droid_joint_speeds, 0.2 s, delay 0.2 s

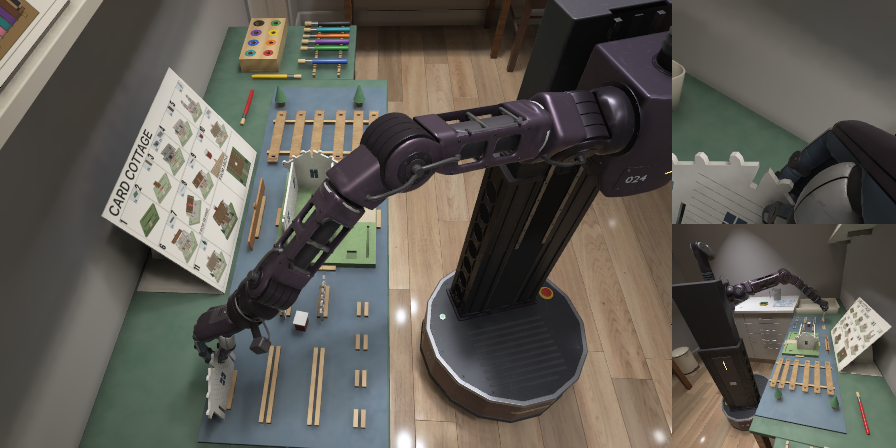R joints -24 110 -53 60 97 -16 105, 213 -793 114, 22 -17 -96, -29 -95 10, 0, tips 13 34 103, 19 44 105, 5 44 104, -8 34 51, -17 33 47. Torso joints 694. Base. Camera 558 -627 877, -60 9 -80, 21 98 -5

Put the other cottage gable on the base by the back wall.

[0.05, -0.01, -0.01, -0.02, 0.04, -0.02, -0.07, 1.00, 0.000, 0.000, 0.000, 0.000, 0.000, 0.000, 0.000, 0.000, 0.000, 0.000, 0.000, -0.007, -0.001, 0.005, -0.006, 0.000, 0.000, 0.000, 0.00]
